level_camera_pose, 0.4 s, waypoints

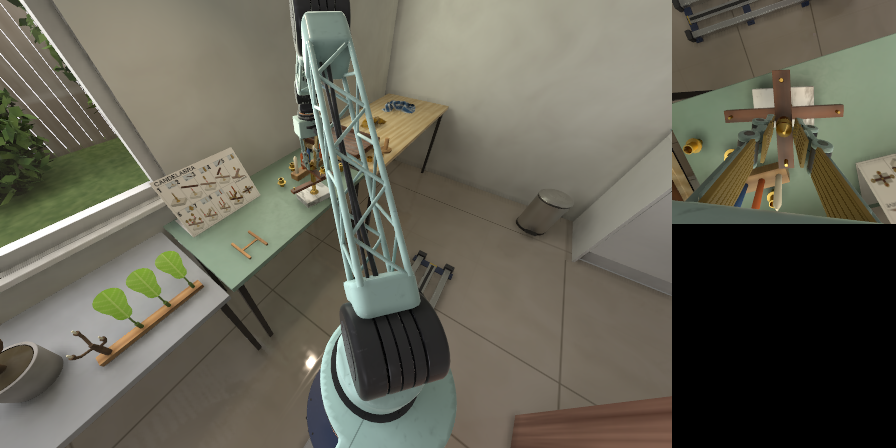R -127 636 1042, 0 100 0, -88 0 -48, 34. Base. Camera 1602, 0 73 69, 100 0 0
R468659511500600500412500452034 B500500500

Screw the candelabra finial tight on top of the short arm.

R468659511500600500417500445038
